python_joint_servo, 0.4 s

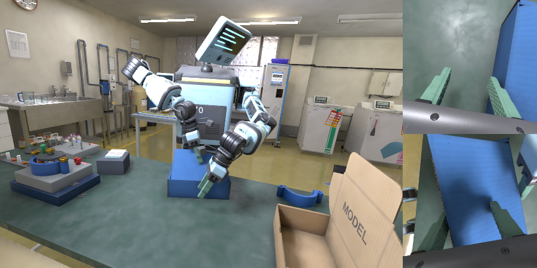R joints 125 14 -125 96 116 -40 -28, 472 4 133, 5 34 -94, 100 5 7, 64. L joints 82 11 -68 54 80 -68 -54, 620 21 65, 11 -46 -88, -99 -5 -10, 59. Torso joints 487. Base. Camera 1237 23 449, -96 -3 -27, -4 100 6
right.servo_j([2.177, 0.253, -2.187, 1.672, 2.019, -0.701, -0.492])
right.gripper.move(0.064)
left.servo_j([1.433, 0.189, -1.182, 0.936, 1.403, -1.192, -0.937])
left.gripper.move(0.059)
torso.move(0.487)
base.move(0.000, 0.000, 0.000)

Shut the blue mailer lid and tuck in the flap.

right.servo_j([2.205, 0.238, -2.244, 1.743, 1.828, -0.586, -0.331])
right.gripper.move(0.060)
left.servo_j([1.434, 0.188, -1.181, 0.935, 1.403, -1.193, -0.937])
